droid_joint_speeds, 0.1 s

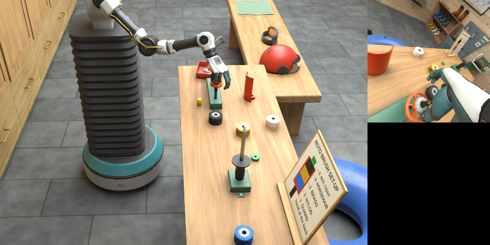R joints 42 25 64 -6 -80 41, 578 -522 1036, 0 0 -100, 58 -81 0, 78, tips 8 -1 123, 24 92 125, 6 92 125, -10 40 66, -21 39 59. Torso joints 455. Base. Camera 310 -2299 2152, 4 79 -61, 100 -5 0

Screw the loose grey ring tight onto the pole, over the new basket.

[0.12, -0.07, -0.19, -0.08, 0.08, 0.00, 0.33, 0.014, -0.003, 0.001, 0.000, 0.000, 0.000, 0.000, 0.000, 0.000, 0.000, 0.000, 0.000, 0.000, 0.000, 0.000, 0.000, 0.000, 0.000, 0.00]
